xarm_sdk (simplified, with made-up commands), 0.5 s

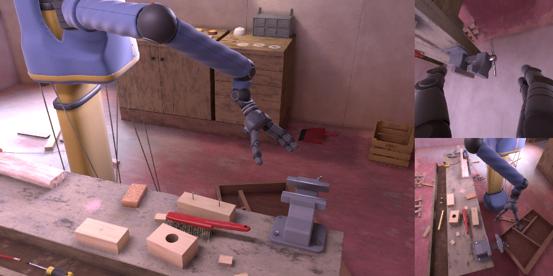R 915 -428 1026, 58 -51 -63, 62 78 -7, 152, tips 0 -92 177, 15 90 178, -15 90 178. Camera 960 -1671 1775, -21 85 -49, 97 22 -3
arm.set_servo_cartesian([915.3, -428.0, 1026.2, -173.8, 50.7, 146.5])
arm.set_gripper_position(850)
arm.move_thumb(0.0, -91.8, 176.7)
arm.move_index(15.2, 90.2, 178.2)
arm.move_middle(-15.2, 90.2, 178.2)

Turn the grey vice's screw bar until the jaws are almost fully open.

arm.set_servo_cartesian([1001.4, -387.0, 1007.9, -178.8, 63.0, 137.2])
arm.move_thumb(0.0, -91.7, 176.7)
arm.move_index(15.2, 90.1, 178.2)
arm.move_middle(-15.2, 90.1, 178.2)
